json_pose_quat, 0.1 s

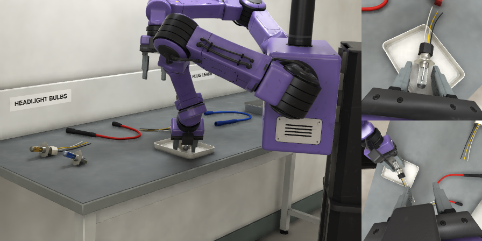R 472 -244 223, 0 24 -97, 100 -1 -1, 48. L 359 -170 23, 14 -64 -76, -98 -22 1, 44. Base. Camera 155 1593 557, 12 -96 -25, -99 -13 4
{"right": {"position": [0.472, -0.244, 0.223], "rotation": [0.089, -0.704, -0.700, -0.085], "gripper": 0.048}, "left": {"position": [0.359, -0.170, 0.023], "rotation": [0.221, 0.733, -0.584, 0.269], "gripper": 0.044}, "base": [0.000, 0.000, 0.000]}

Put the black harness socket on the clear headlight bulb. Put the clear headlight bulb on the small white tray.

{"left": {"position": [0.355, -0.159, 0.043]}}
